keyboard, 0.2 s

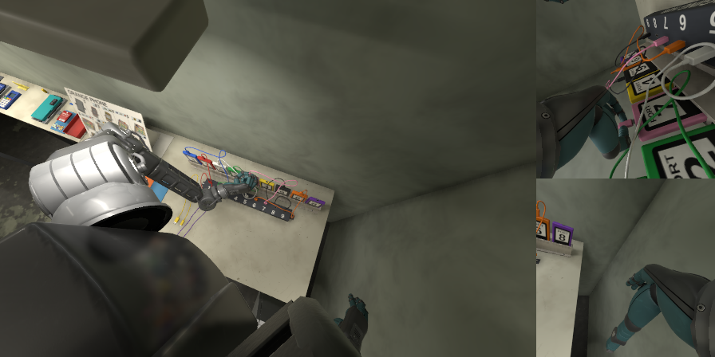R 231 713 -212, -1 100 -1, 80 1 60, 96, tips 15 -12 123, 21 106 124, 4 106 125, -13 107 122. L -76 795 293, 42 15 90, -90 15 40, 0, tips 14 -36 106, 19 -57 109, 7 -45 63, -10 -43 56. Base. Camera 970, 0 95 32, 100 0 0

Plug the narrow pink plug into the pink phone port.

L> a1 f1 w1 q6
